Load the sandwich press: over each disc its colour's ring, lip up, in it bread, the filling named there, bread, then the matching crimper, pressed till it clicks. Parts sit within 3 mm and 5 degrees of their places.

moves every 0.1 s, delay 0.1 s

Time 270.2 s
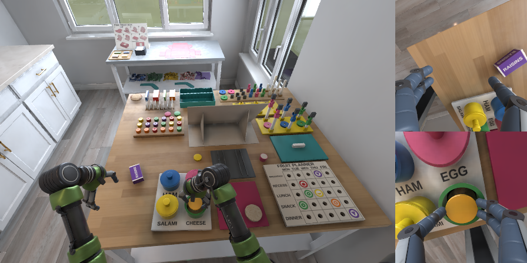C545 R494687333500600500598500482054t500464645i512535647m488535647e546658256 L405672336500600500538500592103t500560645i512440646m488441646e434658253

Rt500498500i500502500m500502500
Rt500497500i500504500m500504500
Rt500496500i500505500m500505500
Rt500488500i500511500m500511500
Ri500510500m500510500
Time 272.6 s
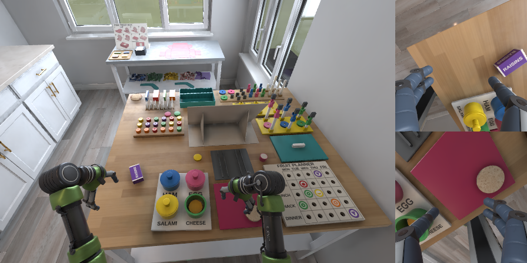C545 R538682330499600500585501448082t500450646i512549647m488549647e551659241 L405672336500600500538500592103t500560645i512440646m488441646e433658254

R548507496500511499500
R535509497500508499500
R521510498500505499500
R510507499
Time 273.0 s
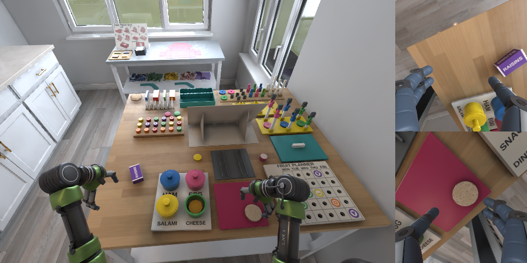C545 R555684329499600500577501436082t500450646i512549647m488549647e550659239 L405672337500600500538500592103t500560645i512440646m488441646e433658254

hold
hold
hold
hold
hold
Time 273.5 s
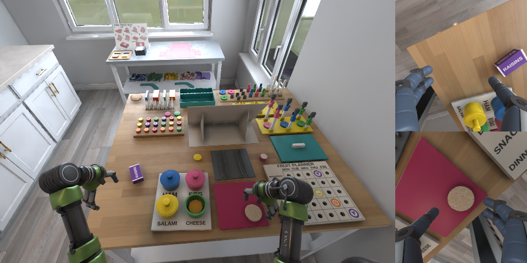C545 R558686329500600500576500435082t500450646i512549647m488549647e550659239 L405672336500600500538500592103t500560645i512440646m488441646e433658254

R500503499
R500508499
R499517498
R499523499
R499526499
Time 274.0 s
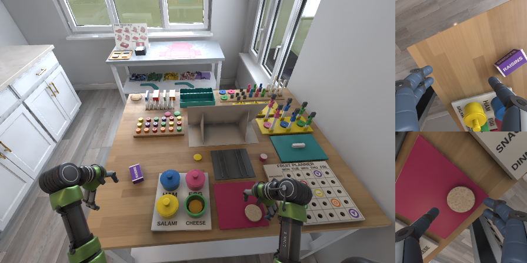C545 R558689329500600500576500435082t500450646i512549647m488549647e549659238 L405672336500600500538500592103t500560645i512440646m488441646e433658254

R500526499
R500521498
R500515498
R500508499
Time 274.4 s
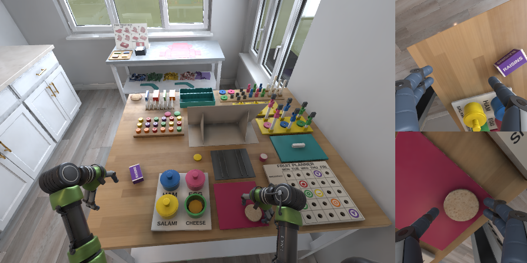C545 R557698329500600500576500435082t500450646i512549647m488549647e549659235 L405672336500600500538500592103t500560645i512440646m488441646e433658254

hold
hold
Rt500504500i500496500m500496500
Rt500512500i500488500m500488500
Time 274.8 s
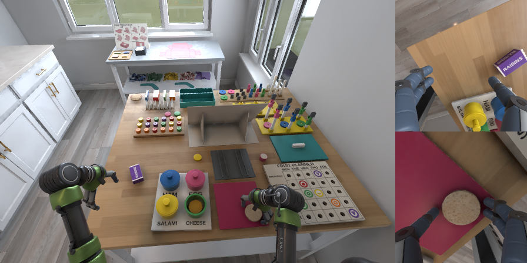C545 R557700329500600500576500435082t500450646i512549647m488549647e548659235 L405672337500600500538500592103t500560645i512440646m488441646e433658254

hold
Rt500512500i500488500m500488500
Rt500501500i500499500m500499500
Rt500504500i500498500m500498500
Rt500505499i500497499m500497499
Rt500506499m500496499
Ri500496499
Ri500495500m500495500
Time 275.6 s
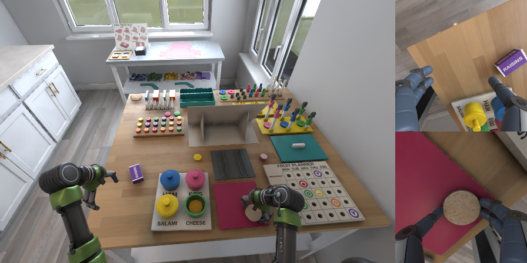C545 R557700329500600500576500435064t500460645i512541646m488541646e548659235 L405672337500600500538500592103t500560645i512440646m488441646e433658254

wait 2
R500493499
R499486500
R490475500500497500500
R479468501500494500500
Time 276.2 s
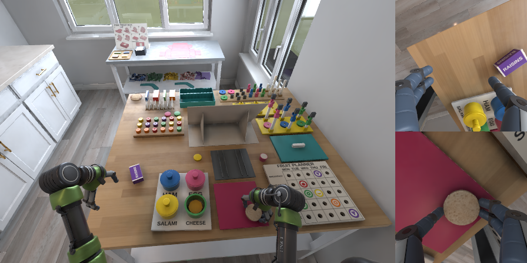C545 R557698329500600500576500435062t500460645i512540646m488540647e549659235 L405672337500600500538500592103t500560645i512440646m488441646e433658254

R464469502500491500500t500506500i500496500m500496500
R452475503500489500500
R443482503500487501500
R439485504500485501500
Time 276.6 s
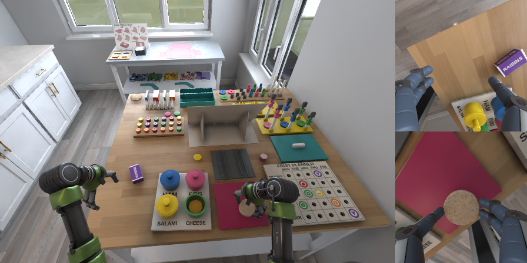C545 R546688330501600500582499442061t500461645i512540647m488539647e550659238 L405672337500600500538500592103t500560645i512440646m488441646e433658254

R437488504500485501500
R437489504500485501500
R437490503500485501500
R437490503500485501500
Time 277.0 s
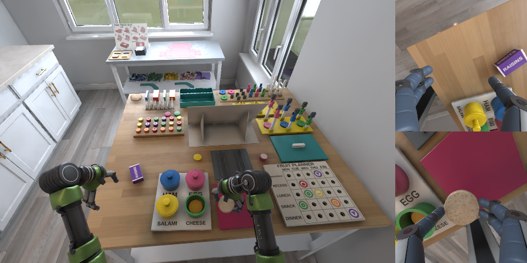C545 R523683332501600500591499458060t500462646i512539647m488539647e551659245 L405672336500600500538500592103t500560645i512440646m488441646e433658254

R440491503500485501500
R447491503500487501500
R460493503500490501500
R474495502500493501500t500505499i500495499m500494499
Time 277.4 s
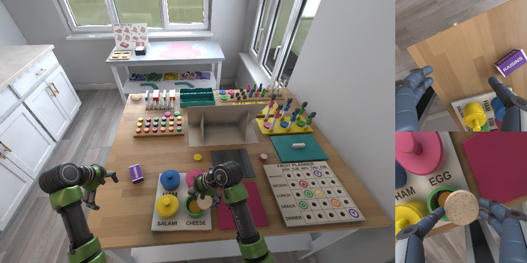C545 R502680333501600500597500476060t500462646i512539647m488539647e547659255 L405672336500600500538500592103t500560645i512440646m488441646e434658253

R487497500
hold
hold
hold
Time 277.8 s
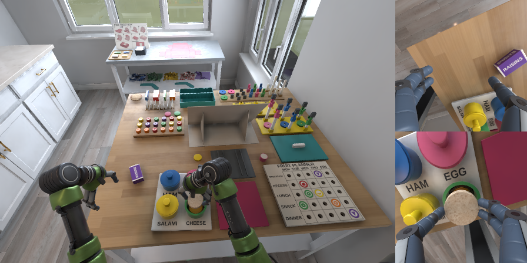C545 R494678333500600500598500482059t500462645i512538646m488538646e545658258 L405672336500600500538500592103t500560645i512440646m488441646e434658253

R501504499
R501510499
R500516499
R501518499
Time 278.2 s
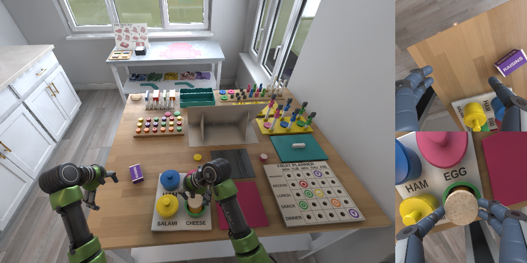C545 R494679334500600500598500482058t500462645i512538646m488538646e545658258 L405672336500600500538500592103t500560645i512440646m488441646e434658253

R500516499
R501512499
R501507499
Rt500503500i500497500m500497500
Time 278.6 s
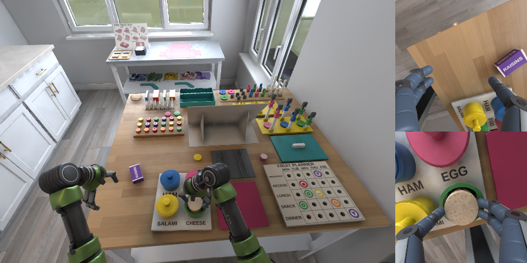C545 R494686334500600500598500482058t500463645i512538646m488537646e546658256 L405672336500600500538500592103t500560645i512440646m488441646e434658253

Rt500501500i500499500m500499500
Rt500499500i500501500m500501500
Rt500498500i500502500m500502500
Rt500497500i500504500m500504500
Rt500496500i500505500m500505500
